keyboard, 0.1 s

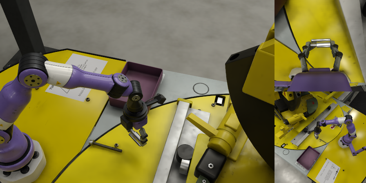R -17 779 503, 0 100 0, 63 0 -78, 55. Camera 850, -1 75 66, 100 2 0

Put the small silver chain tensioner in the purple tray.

> a3 r7 w20 q4 x10
